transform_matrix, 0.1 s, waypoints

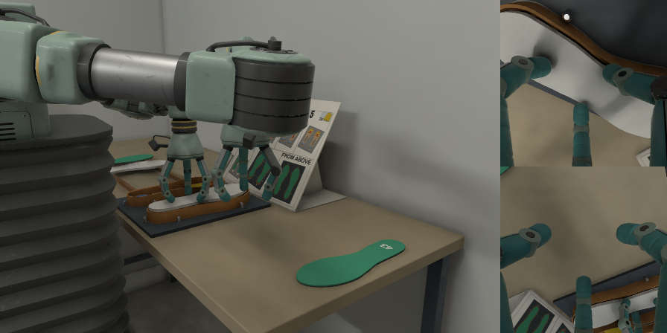R 420 -220 930, -1 0 -100, -56 83 0, 70, tips 0 -43 146, 37 22 146, -37 21 147. L 398 20 859, -1 -5 -100, 41 91 -5, 55, tips 0 29 146, 37 -21 146, -28 -20 149. Base. Camera 42 -866 1176, 50 83 -26, 86 -52 -1
right matrix: -0.831 -0.557 -0.006 0.420 -0.557 0.831 -0.003 -0.220 0.007 0.000 -1.000 0.930; gripper: 0.070; thumb: 0.000 -0.043 0.146; index: 0.037 0.022 0.146; middle: -0.037 0.021 0.147
left matrix: -0.911 0.412 -0.015 0.398 0.412 0.910 -0.045 0.020 -0.005 -0.047 -0.999 0.859; gripper: 0.055; thumb: 0.000 0.029 0.146; index: 0.037 -0.021 0.146; middle: -0.028 -0.020 0.149
base: 0.000 0.000 0.000

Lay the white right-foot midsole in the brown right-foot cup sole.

right matrix: -0.828 -0.560 0.001 0.420 -0.560 0.828 0.003 -0.221 -0.002 0.002 -1.000 0.929; middle: -0.037 0.022 0.147
left matrix: -0.911 0.412 -0.014 0.399 0.412 0.910 -0.045 0.020 -0.006 -0.047 -0.999 0.854; gripper: 0.040; thumb: 0.000 0.024 0.144; middle: -0.023 -0.013 0.147
base: 0.000 0.000 0.001
